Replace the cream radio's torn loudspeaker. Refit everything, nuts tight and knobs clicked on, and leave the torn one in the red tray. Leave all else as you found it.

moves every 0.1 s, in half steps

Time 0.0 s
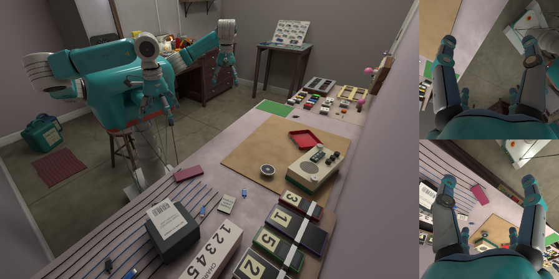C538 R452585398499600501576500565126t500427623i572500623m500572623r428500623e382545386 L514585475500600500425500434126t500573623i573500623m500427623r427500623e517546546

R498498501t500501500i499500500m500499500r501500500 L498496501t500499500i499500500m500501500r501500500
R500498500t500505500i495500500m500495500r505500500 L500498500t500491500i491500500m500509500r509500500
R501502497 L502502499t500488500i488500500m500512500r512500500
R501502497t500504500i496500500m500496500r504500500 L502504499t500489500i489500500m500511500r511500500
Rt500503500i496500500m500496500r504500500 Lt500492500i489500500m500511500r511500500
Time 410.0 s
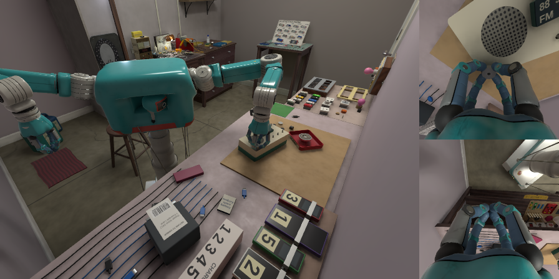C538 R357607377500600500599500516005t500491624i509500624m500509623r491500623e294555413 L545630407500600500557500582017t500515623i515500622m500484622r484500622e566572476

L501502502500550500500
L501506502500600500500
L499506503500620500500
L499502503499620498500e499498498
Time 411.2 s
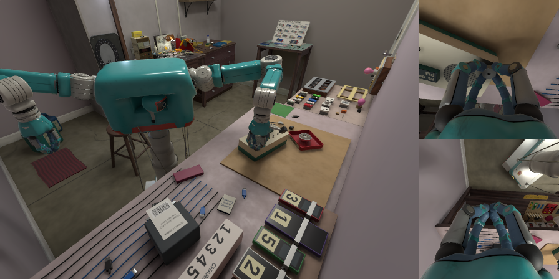C538 R357607377500600500599500516005t500491624i509500624m500509623r491500623e294555413 L545631407500600499516499401017t500515623i515500622m500484622r484500622e566573476

L500502504500622500500
L500502504502622499500
L500502504499620498500
L502500504499620498500
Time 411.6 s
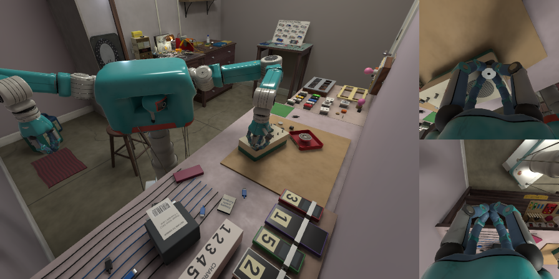C538 R357607377500600500599500516005t500491624i509500624m500509623r491500623e294555413 L544631407500600500433500426017t500515623i516500622m500484622r485500622e566573476

L502500504500622500500
L502502504502622499500
L502502504499622498500
L502500504499622498500e500496504
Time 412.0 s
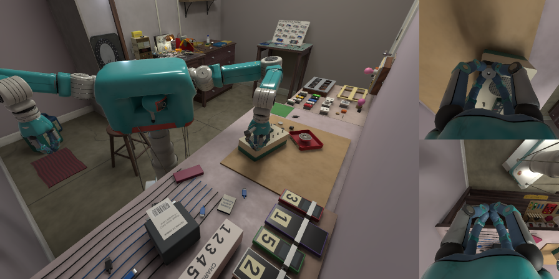C538 R357607377500600500599500516005t500491624i509500624m500509623r491500623e294555413 L544631407500600500400500507017t500515623i516500622m500484622r485500622e566574476

L502500504500622500500
L501500502500620500500
L501502502499620498500
L501500502499622498500
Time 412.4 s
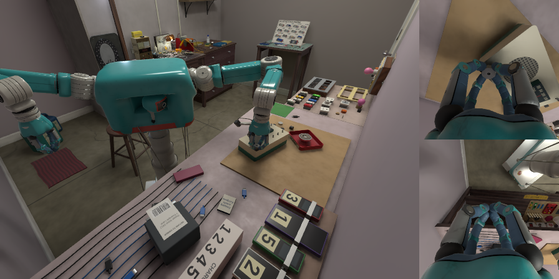C538 R357607377500600500599500516005t500491624i509500624m500509623r491500623e294555413 L545631407500600500443500582017t500515623i516500622m500484622r485500622e566574476

L501500502500622500500
L501500502500614500500
L501500502500572500500
hold
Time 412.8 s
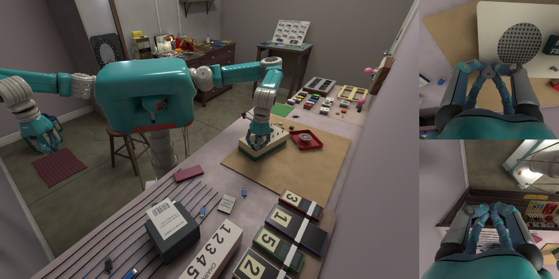C538 R357607377500600500599500516005t500491624i509500624m500509623r491500623e294555413 L545631407500600500515500599017t500515623i516500622m500484622r485500622e566575476

L499500503500504500500
hold
Lt500490495i487500493m500515492r512500494
L501500502500498500500t500497499i495500498m500505498r504500498
L500498500500496500500t500501500i501500500m500499500r499500500
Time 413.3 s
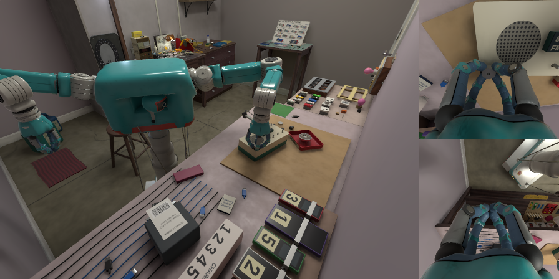C538 R357607377500600500599500516005t500491624i509500624m500509623r491500623e294555413 L545631407500600500517500599018t500515623i516500622m500483622r484500622e566575476

L500496500500492500500t500502500i502500500m500498500r498500500
L500494500500482500500t500503500i503500500m500497500r497500500
L500488500500444500500t500504500i504500500m500496500r496500500
L500482500500404500500t500505500i505500500m500496500r495500500e498486501
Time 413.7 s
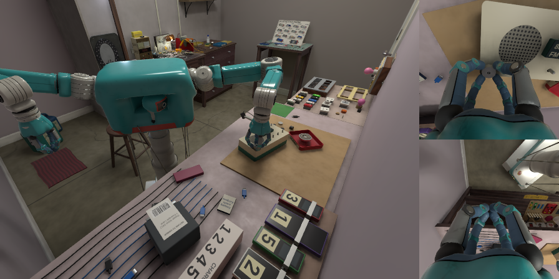C538 R357607377500600500599500516005t500491624i509500624m500509623r491500623e294555413 L545630407500600500497500600025t500519623i519500623m500480623r481500622e566575476

L499480503500384500500t500504500
L498478501500388500500t500503500
L498486501500428500500r499500501
L500494500
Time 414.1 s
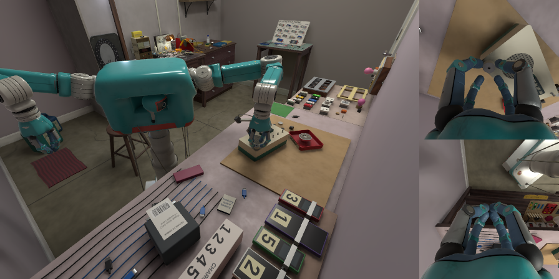C538 R357607377500600500599500516005t500491624i509500624m500509623r491500623e294555413 L545627407500600500431500572032t500523623i523500623m500477623r477500623e566572476

hold
hold
L501498502500450500500t500492500i493500500m500507500r508500500
L501498502501402502500t500488500i489500500m500511500r512500500
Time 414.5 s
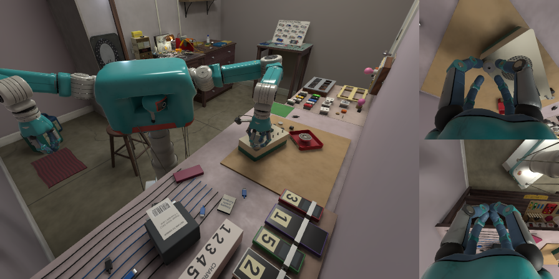C538 R357607377500600500599500516005t500491624i509500624m500509623r491500623e294555413 L545627407500600500421500561029t500522623i522500623m500478623r478500623e566572476

L499498503501382502500t500488500i489500500m500511500r512500500
L498498501500380500500t500495500i493500500m500505500r506500499
L498498501500380500500t500496500i495500500m500505500r505500499
L500496500500382500500t500497498i496500498m500505498r506500497
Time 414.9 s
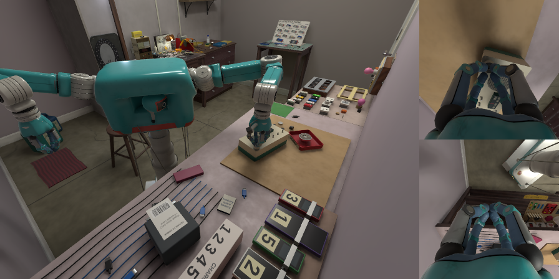C538 R357607377500600500599500516005t500491624i509500624m500509623r491500623e294555413 L545627407500600500403500478010t500511623i512500623m500488623r489500623e566572476

L501496502500380500500t500489494i485500491m500516491r517500491
L501498502500380500500t500497499i496500498m500504498r504500498
L498498501501380502500t500497499i496500498m500504498r503500498e499490503
L498498501501380502500t500499500i499500500m500501500r501500499
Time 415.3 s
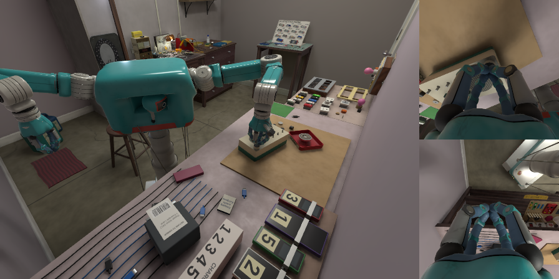C538 R357607377500600500599500516005t500491624i509500624m500509623r491500623e294555413 L545627407500600500456500410002t500508622i508500621m500492621r493500622e566571476

L500496500500380500500r502500499
L501498502500380500500t500501500i502500501m500499501r499500501
L499498503500380500500t500498499i498500499m500502499r502500499
L499498503501380502500i498500499r503500499
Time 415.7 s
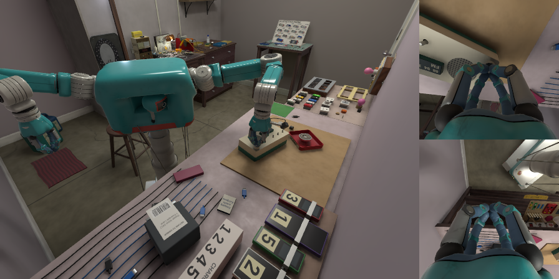C538 R357607377500600500599500516005t500491624i509500624m500509623r491500623e294555413 L545627407500600500542500409004t500508622i509500622m500491622r492500622e566571476

L500498500501382502500t500495498i494500497m500506497r506500497
L500498500500380500500t500498499i498500499m500503499r503500499
L498498501502380499500
L499496503501380502500t500502501i501500502m500499501r498500501
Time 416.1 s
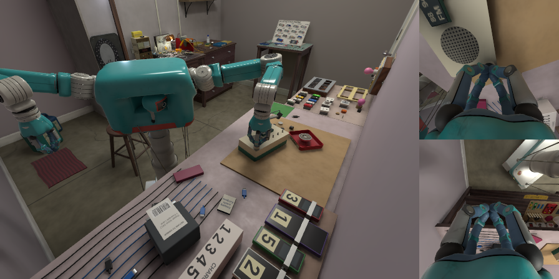C538 R357607377500600500599500516005t500491624i509500624m500509623r491500623e294555413 L545627407500600500597500475002t500508622i508500621m500492622r492500622e566571476

L501496502501380502500m500499501
L501498502500380500500
L500498500500380500500
L500500500501388502500e498490501
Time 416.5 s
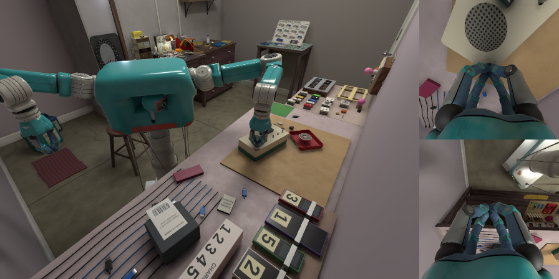C538 R357607377500600500599500516005t500491624i509500624m500509623r491500623e294555413 L545627407500600500580500560005t500509623i509500623m500491623r491500623e566571476

L499508503501430502500
L499514503500482500500
L499512503500546500500
L500510500500596500500
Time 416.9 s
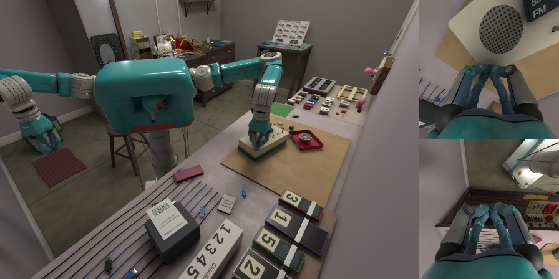C538 R357607378500600500599500516005t500491624i509500624m500509623r491500623e294555413 L545628407500600499563500578005t500509623i509500623m500491623r491500623e565570476

L500510500500618500500
L500510500500624500500i501500500
L500510500499624498500
L500510500499624498500
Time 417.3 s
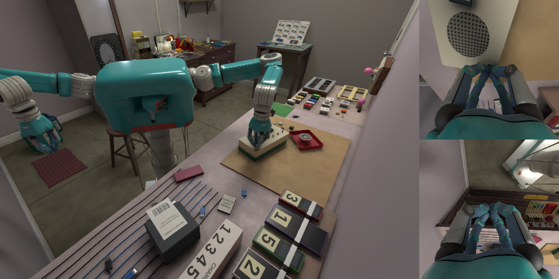C538 R357607378500600500599500516005t500491624i509500624m500509623r491500623e294555413 L545628407500600500600500494005t500509623i509500623m500491623r491500623e566571476

L500510500500624500500i501500501
L500510500500624500500
L498510501500624500500t500500501m500500501
L498510501500624500500
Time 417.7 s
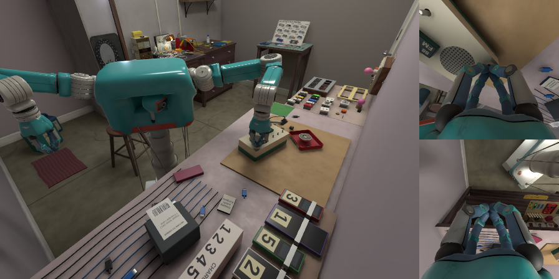C538 R357607378500600500599500516005t500491624i509500624m500509623r491500623e294555413 L545628407500600499557499418004t500509623i509500623m500491623r491500623e566571476

L498510501500624500500
L499512503500626500500
L499512503500626500500e500500500
L499512503502624499500
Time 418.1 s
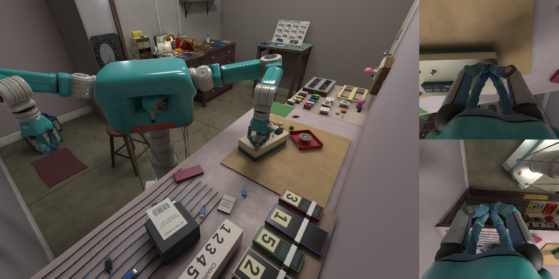C538 R357607378500600500599500516005t500491624i509500624m500509623r491500623e294555413 L545628407500600499471499404004t500509623i509500623m500491623r491500623e566572476

L499512503502624499500
L499512503502624499500t500501500
L499512503500624500500
L499512503500624500500
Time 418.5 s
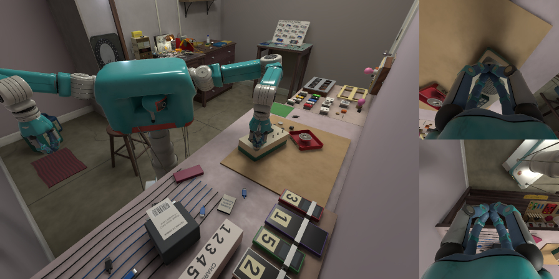C538 R357607378500600500599500516005t500491624i509500624m500509623r491500623e294555413 L545628407500600499407500463004t500509623i509500623m500491623r491500623e566572476

L499512503502624499500i501500501m500499501
L501510502502624499500
L501510502502624499500
L501512502500624500500e500500500
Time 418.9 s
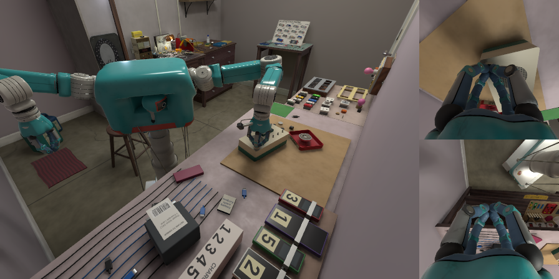C538 R357607378500600500599500516005t500491624i509500624m500509623r491500623e294555413 L545628407500600499413501550004t500509623i509500623m500491623r491500623e566573476

L501512502502624499500i502500501
L501510502502624499500
L501512502502624499500m500498501
L501510502500616500500
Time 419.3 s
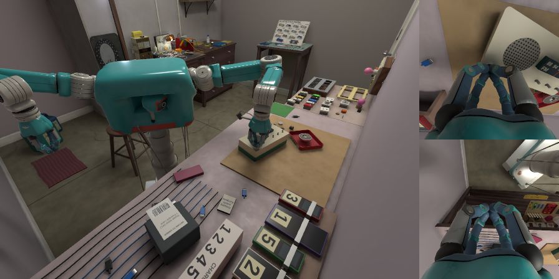C538 R357607378500600500599500516005t500491624i509500624m500509623r491500623e294555413 L544628407500600500485500599004t500509623i509500623m500491623r491500623e566573476

L501500502500574500500
L501490502502522499500
L501488502502458499500
L498492501500408500500i500500499
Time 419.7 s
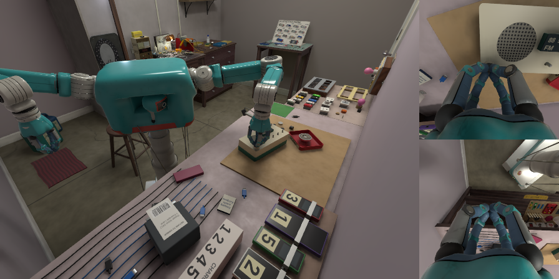C538 R357607377500600500599500516005t500491624i509500624m500509623r491500623e294555413 L545627407500600500503500600006t500510623i510500624m500490624r491500623e566573476

L501496502500384500500i499500499m500501499
L501498502500380500500
L501498502500378500500e498490501
L500498500501378502500
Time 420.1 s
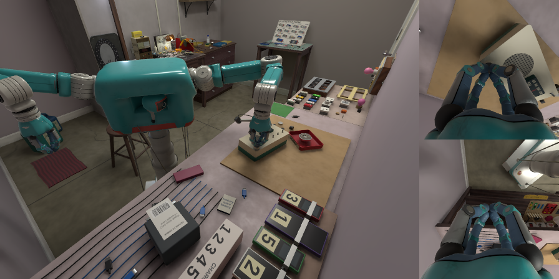C538 R357607377500600500599500516005t500491624i509500624m500509623r491500623e294555413 L545627407500600500425500566005t500510623i510500623m500491623r491500623e566572476

L498496501501378502500t500499500
L498498501500378500500
L500498500500380500500
L501498502500380500500
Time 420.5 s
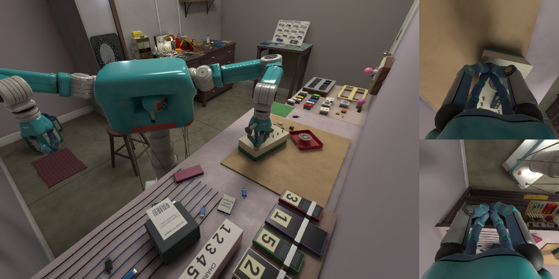C538 R357607377500600500599500516005t500491624i509500624m500509623r491500623e294555413 L545627407500600500402500483004t500509623i510500623m500491623r491500623e566572476

L499498503500378500500
L499498503500378500500
L500498500500378500500
L500498500501380502500
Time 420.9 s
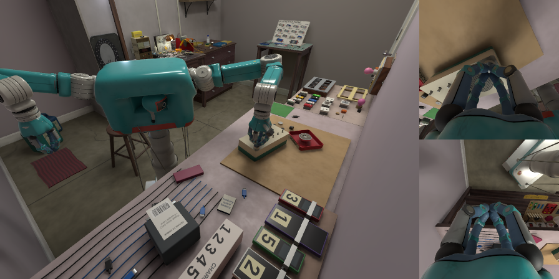C538 R357607377500600500599500516005t500491624i509500624m500509623r491500623e294555413 L545627407500600500453500412004t500509623i510500623m500491623r491500623e566572476

L500498500501380502500
L499498503500378500500
L499498503500378500500e498490501
L501498502500378500500
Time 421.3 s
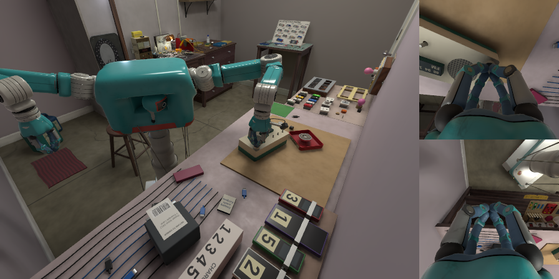C538 R357607377500600500599500516005t500491624i509500624m500509623r491500623e294555413 L545627407500600500539500408004t500509623i510500623m500491623r491500623e566571476

L500496500500378500500
L498498501501378502500
L498496501501380502500
L501496502501380502500
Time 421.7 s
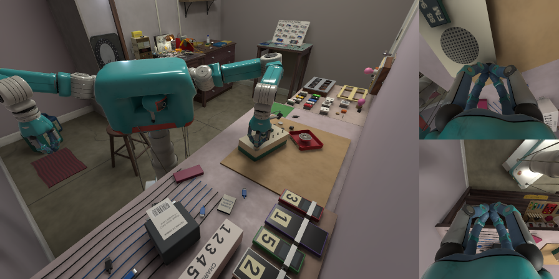C538 R357607377500600500599500516005t500491624i509500624m500509623r491500623e294555413 L545627407500600500596500474004t500509623i510500623m500491623r491500623e566570476

L501498502500378500500
L501498502502378499500
L498498501501378502500
L498498501501388502500
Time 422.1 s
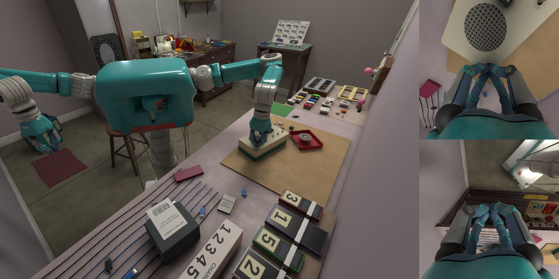C538 R357607377500600500599500516005t500491624i509500624m500509623r491500623e294555413 L545627407500600500581500559004t500509623i510500623m500491623r491500623e566570476

L501498502500428500500
hold
L499496503500496500500
hold
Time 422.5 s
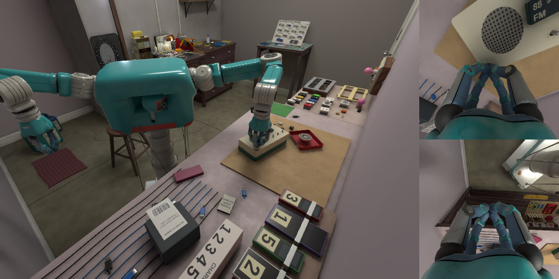C538 R357607377500600500599500516005t500491624i509500624m500509623r491500623e294555413 L545627407500600500558500582004t500509623i510500623m500491623r491500623e566570476

L500500500
L500510500
L498518501500508500500
L499512503500550500500
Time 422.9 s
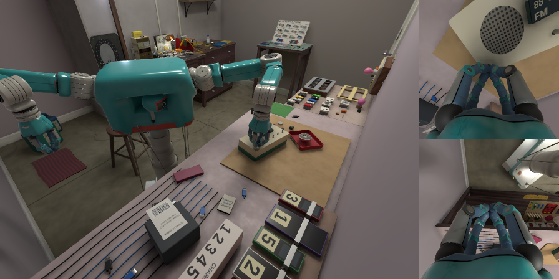C538 R357607378500600500599500516005t500491624i509500624m500509623r491500623e294555413 L545628407500600500563500578004t500508623i509500623m500491623r491500623e566571476

L500510500500596500500t500501500e499498498
L500510500500618500500
L500510500500622500500
L500510500500622500500i500500501m500499501r500500501
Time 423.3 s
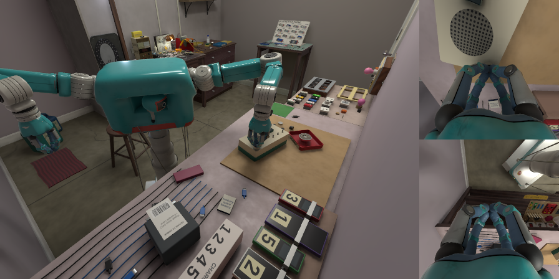C538 R357607378500600500599500516005t500491624i509500624m500509623r491500623e294555413 L545628407500600500600500504004t500509622i509500623m500491623r491500623e566570476

L500510500500624500500
L498510501500624500500
L498510501500622500500t500501501
L498510501500624500500t500501501
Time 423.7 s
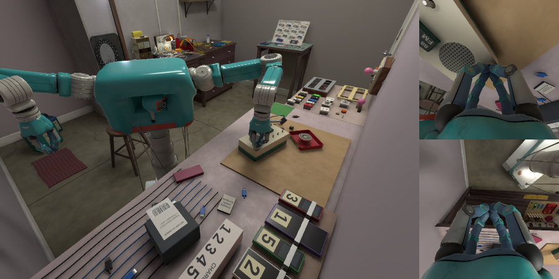C538 R357607378500600500599500516005t500491624i509500624m500509623r491500623e294555413 L545628407500600500566500425004t500509623i509500623m500491623r491500623e566571476

L499510503500624500500
L499512503500624500500
L499512503500624500500e500500500
L499512503500622500500m500498501
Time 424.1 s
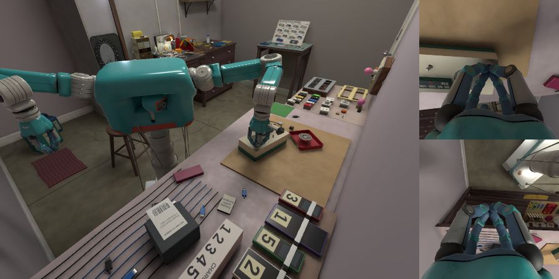C538 R357607378500600500599500516005t500491624i509500624m500509623r491500623e294555413 L545628407500600499481499402004t500509623i509500623m500491623r491500623e566571476

L499512503500622500500r499500501
L499512503502624499500
L499512503502624499500
L499512503500624500500
